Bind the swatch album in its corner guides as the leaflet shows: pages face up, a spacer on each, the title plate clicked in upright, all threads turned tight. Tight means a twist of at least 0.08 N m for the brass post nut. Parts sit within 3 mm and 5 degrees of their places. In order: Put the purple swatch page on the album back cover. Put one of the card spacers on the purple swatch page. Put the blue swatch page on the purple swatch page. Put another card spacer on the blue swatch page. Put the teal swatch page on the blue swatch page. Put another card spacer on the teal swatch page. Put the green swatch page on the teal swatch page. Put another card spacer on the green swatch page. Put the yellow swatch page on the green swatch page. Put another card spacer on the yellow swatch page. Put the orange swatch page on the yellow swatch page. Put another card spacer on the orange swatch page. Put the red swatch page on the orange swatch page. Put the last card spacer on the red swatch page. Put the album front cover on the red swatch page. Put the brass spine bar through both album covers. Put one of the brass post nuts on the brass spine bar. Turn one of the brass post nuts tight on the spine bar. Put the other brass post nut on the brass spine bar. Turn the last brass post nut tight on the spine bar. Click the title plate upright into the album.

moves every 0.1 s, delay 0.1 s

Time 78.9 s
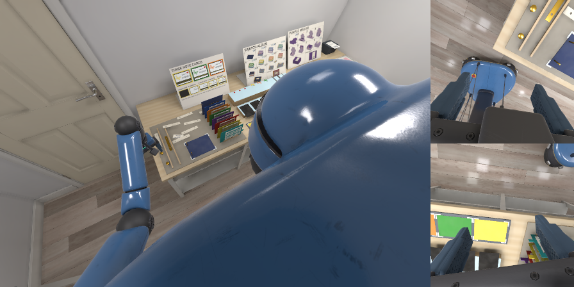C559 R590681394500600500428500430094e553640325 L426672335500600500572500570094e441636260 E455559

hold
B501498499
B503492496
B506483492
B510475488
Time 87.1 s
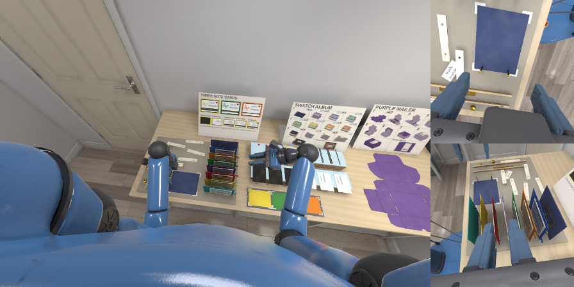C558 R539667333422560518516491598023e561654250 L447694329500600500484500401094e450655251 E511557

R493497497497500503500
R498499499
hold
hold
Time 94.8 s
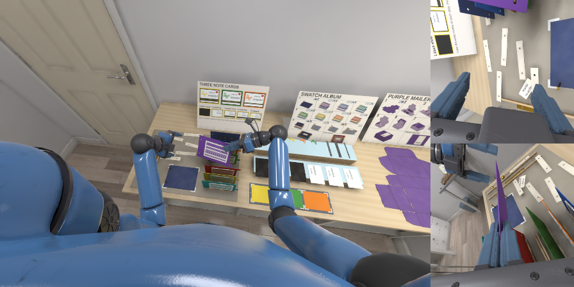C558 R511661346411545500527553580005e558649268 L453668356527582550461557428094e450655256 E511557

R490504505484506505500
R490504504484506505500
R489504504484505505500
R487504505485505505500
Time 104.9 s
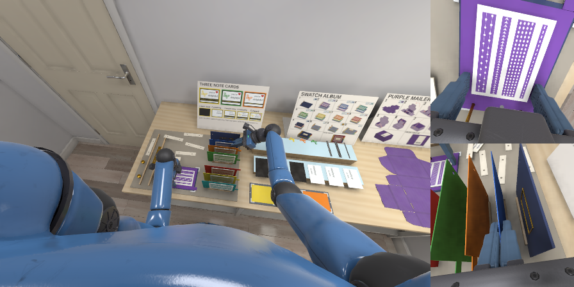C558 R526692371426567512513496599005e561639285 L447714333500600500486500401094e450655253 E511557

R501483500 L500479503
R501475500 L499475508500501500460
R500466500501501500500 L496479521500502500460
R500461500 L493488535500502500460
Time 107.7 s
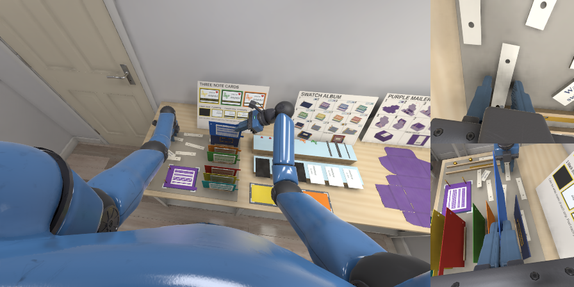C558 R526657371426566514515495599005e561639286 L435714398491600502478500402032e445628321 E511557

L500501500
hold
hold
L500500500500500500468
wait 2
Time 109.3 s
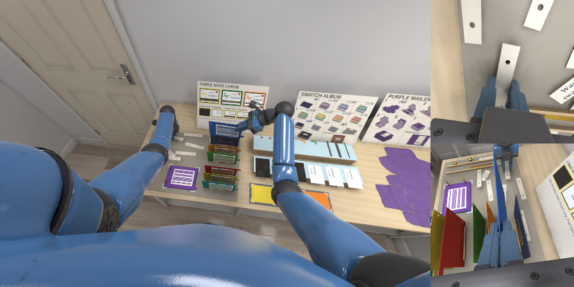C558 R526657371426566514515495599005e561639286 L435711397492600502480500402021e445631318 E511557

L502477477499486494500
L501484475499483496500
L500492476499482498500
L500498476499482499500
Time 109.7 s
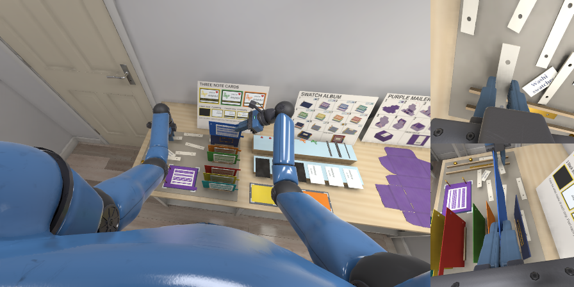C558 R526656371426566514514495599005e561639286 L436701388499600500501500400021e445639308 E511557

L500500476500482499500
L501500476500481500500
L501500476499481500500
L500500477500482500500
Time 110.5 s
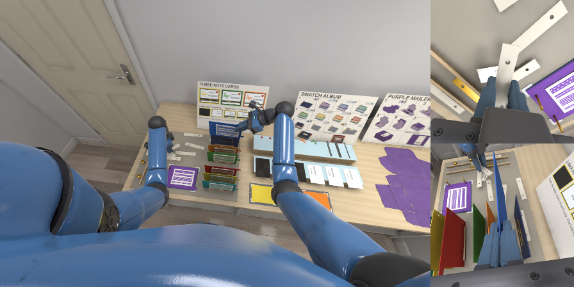C558 R526656371426566514515495599005e561639286 L436701366500600500555500416021e446650287 E511557

L500500477500482500500
L501500477500482500500
L501500476500481500500
L500500476500481500500
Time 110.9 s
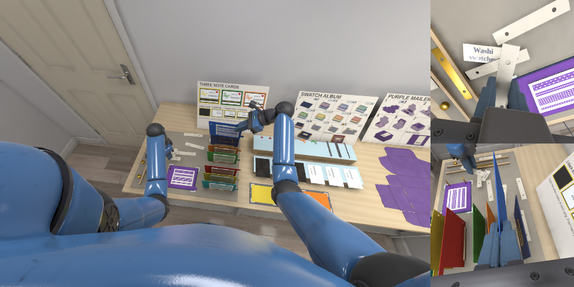C558 R526656371426566514515495599005e561639286 L436701355500600500578500438021e447653275 E511557

L500500477500482500500
L500500477500482500500
L500500476499482500500
L501500476499483499500
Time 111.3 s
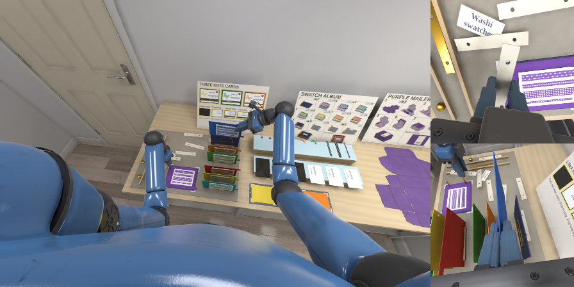C558 R526656371426566514515495599005e561639286 L436701346500600500592500460021e448655267 E511557

L501501478500484500500
L500502483500487500500
L500503487500492500500
L500502493500496500500
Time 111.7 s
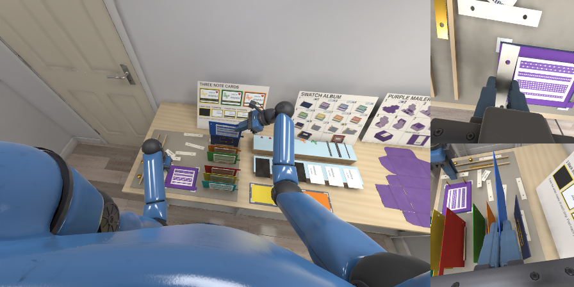C558 R526656371426566514515495599005e561639286 L436701336500600500599500483021e450655259 E511557

L500502497
hold
hold
hold
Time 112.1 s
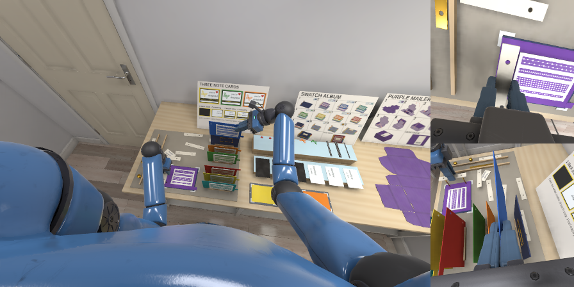C558 R526656371426566514515495599005e561639286 L436702334500600500599500487021e450655256 E511557

L500500500
L500502500
L500503500
L500505500
L500506500
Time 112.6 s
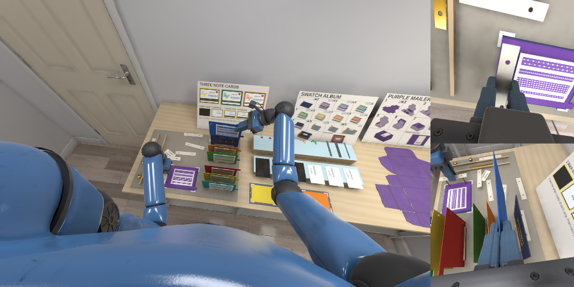C558 R526656371426566514515495599005e561639286 L436703334500600500599500486021e450655256 E511557

L500508500
L500511500
L500514500
L500516500
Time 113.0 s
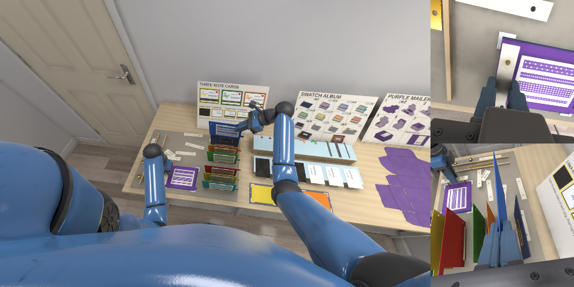C558 R526656371426566514515495599005e561639286 L436708334500600500599500486021e450655256 E511557

L500516500
L500512500
L500507499
L500503500
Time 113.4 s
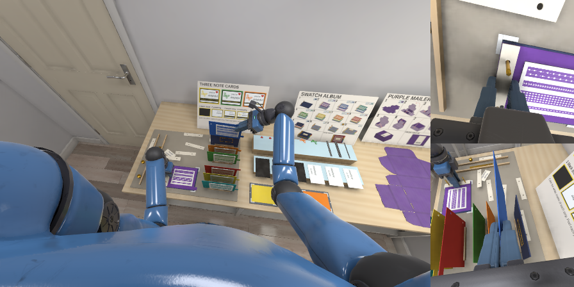C558 R526656371426566514515495599005e561639286 L436714334500600500599500486021e450655256 E511557

L500502500500500500510
L500502500500500500506
hold
hold
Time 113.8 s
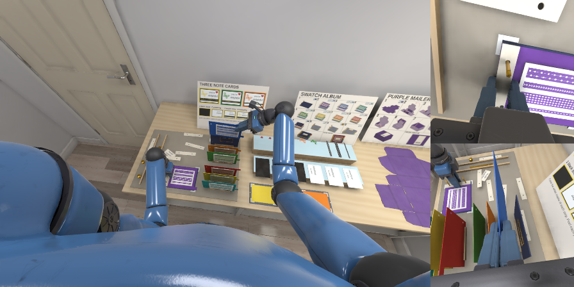C557 R526656371426566514515495599005e561639287 L436714335500600500599500486027e450655256 E511557

hold
hold
R498501498498501501500 L500496499
R495502495494502502500 L500489499
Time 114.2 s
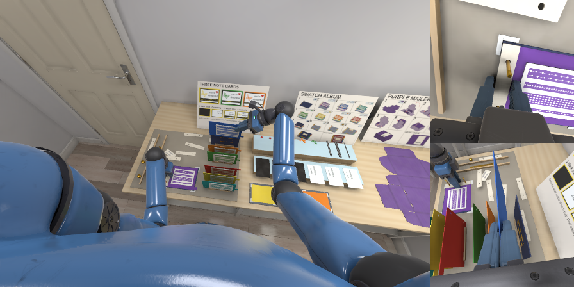C557 R526656371426566514515495599005e561639286 L436714335500600500599500486027e450655256 E511557

R492503491490504503500 L500480501500501500500
R489504488486505505500 L501474501501503500540
R488504486484505506500 L502476503502507499540
R488504485483505505500 L504482506503512499540
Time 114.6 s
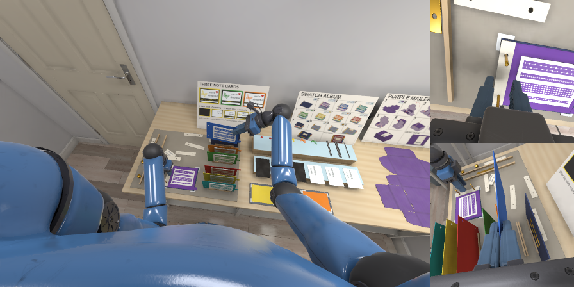C558 R522658366422563506522517596005e560640285 L436704335501600502598500481027e450655256 E511557

R487505485483505505500 L504487509505515499540
R486505486483505506500 L505490509505517499540
R487504486484505506500 L505491508505517499540
R488504486484505505500 L505491509506517499533
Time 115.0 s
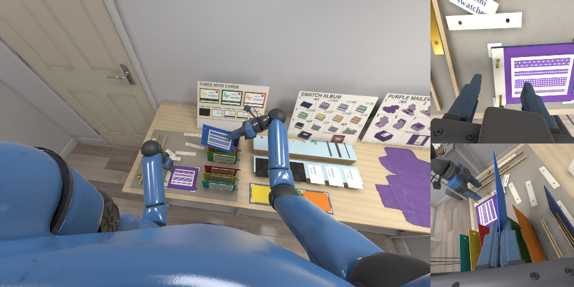C558 R516661360417556497526543586005e559641283 L439699339504600509590500457075e450655256 E511557

R488504486483505505500 L505491508507517499500
R487504486483505506500 L505490508507517500500
R487504486484505506500 L505490508506517500500
R487504486484505505500 L506489508506518500500
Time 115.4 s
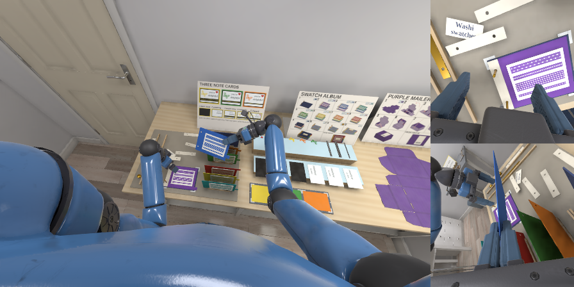C558 R511662354413548491528563572005e558643281 L441695342507598516578505437094e450655256 E511557

R488504488484505505500 L505489508507517501500
R490503489486505504500 L505490508507517502500
R493502492490503503500 L506489507507517502500
R496501496494502502500 L506488507507516502500
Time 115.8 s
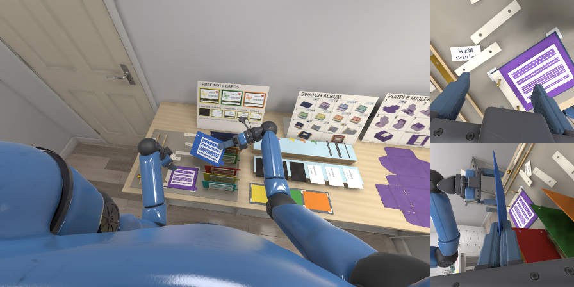C558 R505664349409539487527580553005e557645277 L443690346511596525555515418094e450655256 E511557

R498500498 L506489507507516502500
L505489507507517502500
L505488507507517502500
L506488507508516503500
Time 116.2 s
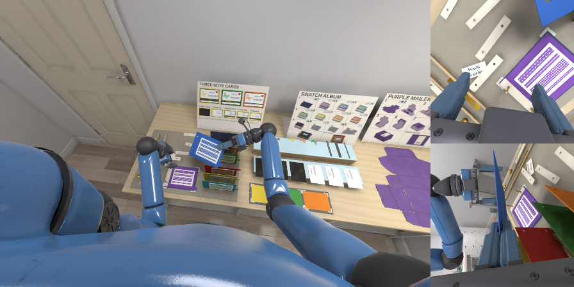C558 R505664348408538487527582551005e556645276 L445685349515594531535524409094e450655256 E511557

L506488506508516503500
L506488505508516503500
L505487506509516504500
R499500500 L505487505508516504500
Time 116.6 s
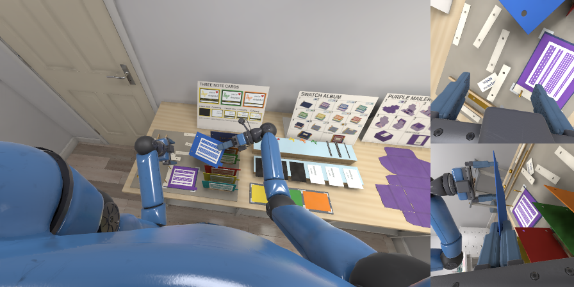C558 R505664348409538487527582551005e556645276 L448680352519590538510537408094e450655256 E511557

R496501501 L506487505508515504500
R490501502 L506487505509515505500
R478502505 L506487505509515505500
R468504507 L505487505509515505500
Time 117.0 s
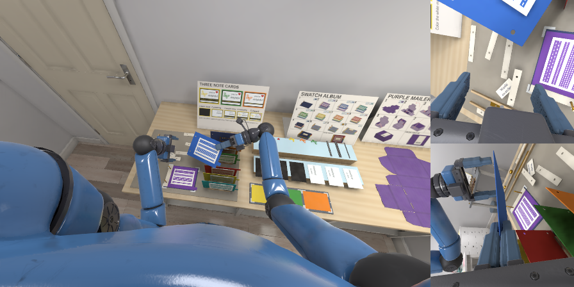C558 R501665349409538487527582551005e556645277 L451674354523586545485549414094e450655255 E511557

R462505509 L505488504508514505500
R459506510 L504489503507513505500
R460506509 L503491502505509503500
R465505508 L502495501503505502500
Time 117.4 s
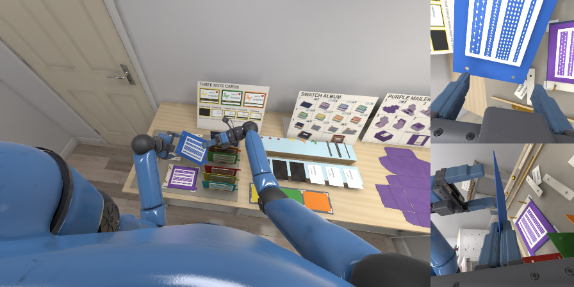C558 R482668354409538487527582551005e548641283 L453669356526582550464557426094e450655255 E511557

R476503506 L501498501502502501500
R487501503
R495500501
R499500500
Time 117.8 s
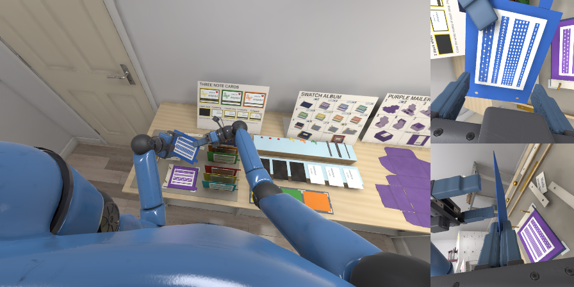C558 R475669356409538487527582551005e545639285 L453668356527582551462558428094e450655255 E511557

hold
hold
L501502501500501499500
L502505503500501498500
L503508506500502497500
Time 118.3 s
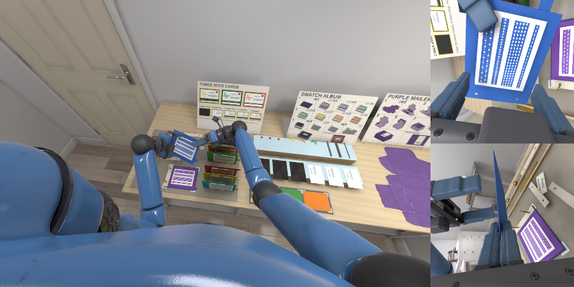C558 R475669356409538487527582551005e545639285 L454669356528581551462558428094e450655256 E511557

L504510508501502497500
L503509507501501498500
L503507504
L502504502
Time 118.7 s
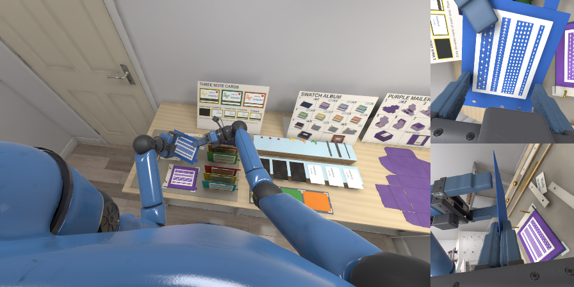C558 R475669356409538487527582551005e545639285 L455673359532580551462560429094e450655256 E511557

hold
L500500500
L500500500500500500476
hold
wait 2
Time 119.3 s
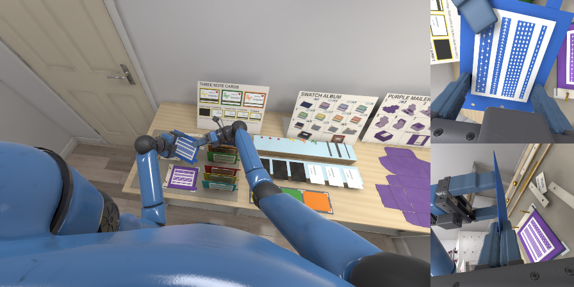C558 R475669356409539487527582551005e545639285 L455674360532580551462560429094e450655256 E511557

hold
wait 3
R500499500500500500517
hold
hold
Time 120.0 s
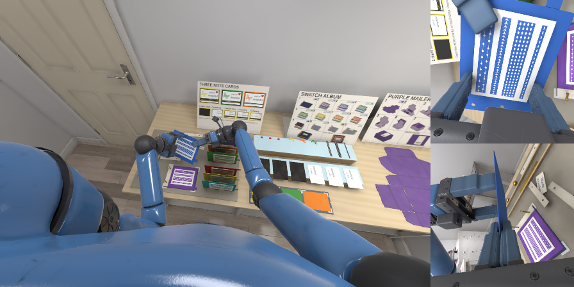C558 R475669356409539487527582551005e545639285 L455674360532580551463560429087e450655256 E511557

hold
hold
hold
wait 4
R505498500
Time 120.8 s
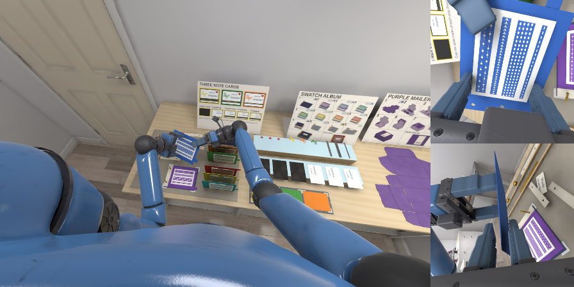C558 R475668356409538487527582551022e545639285 L455674360532580551462560429087e450655256 E511557

R513495502
R522492501501500500500 L500503497498499500500
R530490498503499500500 L499509493494498501500
R534493490507498499500 L498516488490496502500
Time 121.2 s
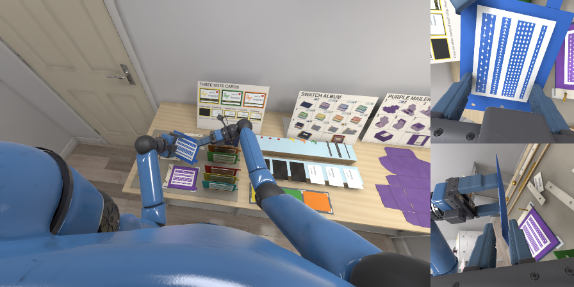C558 R484665356409539488527581552022e549640284 L455676358531582548463557426087e450655256 E511557

R532499481512496498500 L496521483487494503500
R529503474516495497500 L495524478485493504500
R527505471517495496500 L494524476484493505500
R527506470517495497500 L493522476484492506500
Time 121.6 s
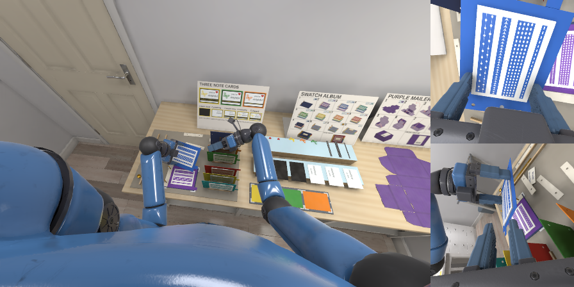C558 R497666345411546492527566570022e553648271 L453686350521593531469537413087e450655255 E511557

R528506470517495497500 L492520476484491507500
R528506470517495497500 L493518476485491507500
R528506471518494497500 L492516476486491507500
R528505471518494496500 L492515477487492507500
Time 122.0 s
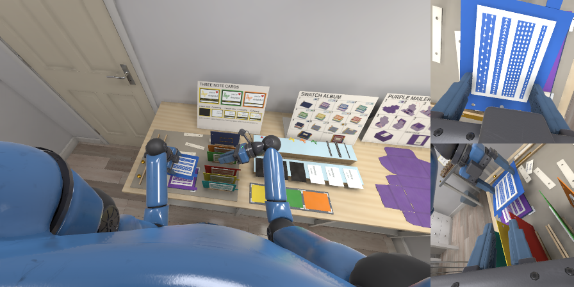C558 R509669334414551498525546585022e556652258 L450694340510599514478515404087e450655255 E511557

R527505470517495496500 L493515481489493506500
R527506470517495497500 L495514486493495504500
R528506471517494497500 L498511493497498502500
R527506472517495496500 L500508498499499501500
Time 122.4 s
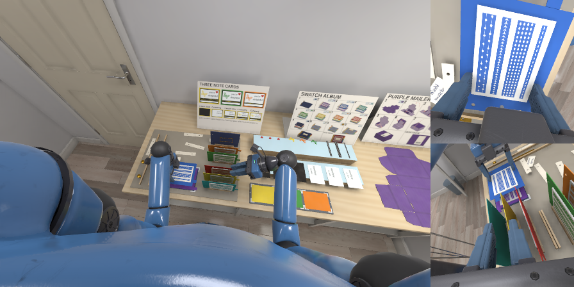C558 R523671319417556507519516597022e556655238 L447701333501600500486500401087e450655254 E511557

R524508474516495497500 L500504500
R518513480513496498500 L500501500
R510519488508497498500
R504520494
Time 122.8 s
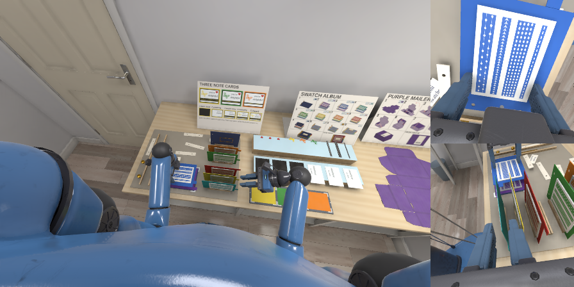C557 R531677310419557513514497599022e553655227 L447702333500600500487500401087e450655254 E511557

R500516498501500500500
R499511499501500500500
hold
hold
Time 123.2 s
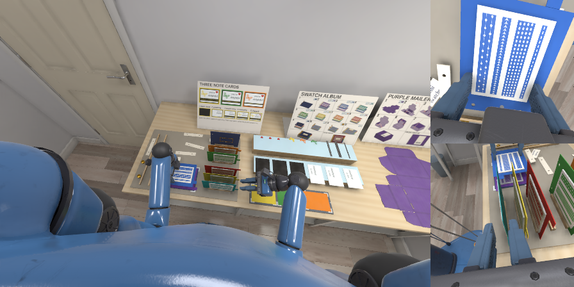C558 R531682309419557514513495599022e553655226 L447702333501600500487500401087e450655254 E511557

hold
hold
R497502501
R494504502 L500501500
R490507502 L500502500
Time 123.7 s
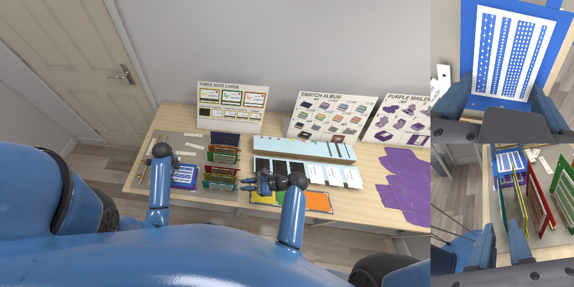C558 R530682309419557514513495599022e553655226 L447702333501600500487500401087e450655254 E511557

R486510503499500499500 L500503500500501501500
R484511503 L500505500
R483511503 L500507500500500500500
R484511502 L500511500
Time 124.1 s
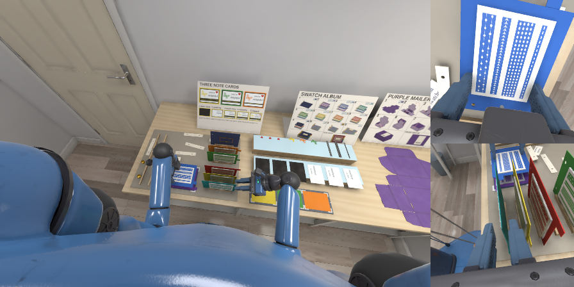C558 R524686311419558513513496599022e553655225 L447704333500600500486500401087e450655254 E511557

R485511502 L500514500
R489508501 L500515500
R494504501 L500515500
R497502501 L500511500
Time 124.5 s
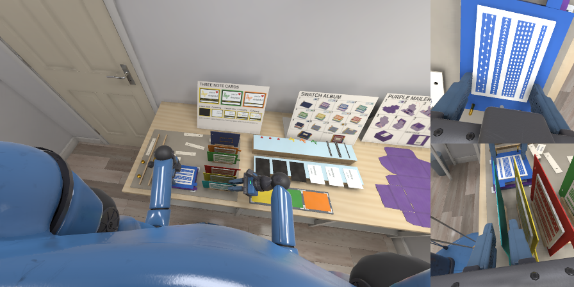C558 R518691312419558513513496599022e554655225 L447711333500600500486500401087e450655253 E511557

L500505500
L500502499
hold
L500500500
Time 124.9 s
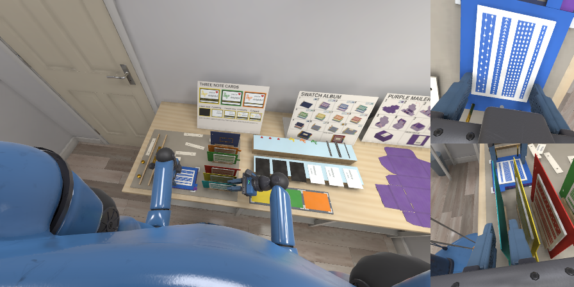C558 R517691312419558513513496599022e554655225 L447713333500600500486500401087e450655253 E511557

R500499499500500500478 L500500500500500500510
hold
R500500500
hold
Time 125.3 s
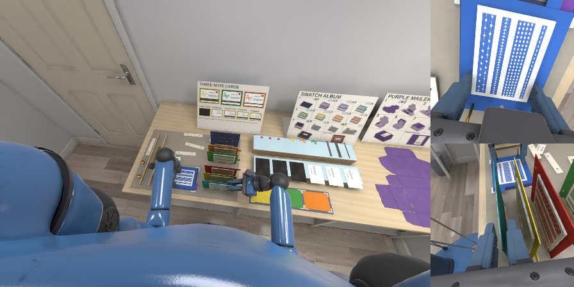C558 R517691312419558513513496599011e554655225 L447713333500600500486500401087e450655253 E511557

hold
hold
hold
hold
R500496501 L500494500
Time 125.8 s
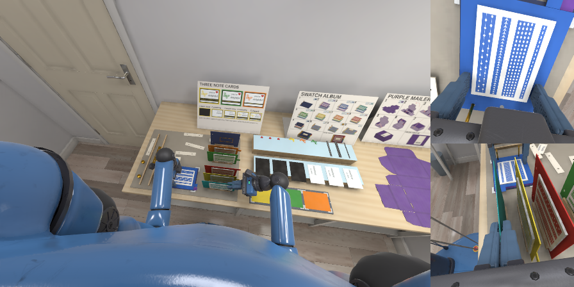C558 R517691312419558512513497599005e554655225 L447713333500600500486500401094e450655253 E511557

R500491500 L500487501
R500483500 L501480504
R500475500501501501500 L502476511500500500460
R500467500501501501500 L506482524500499500460
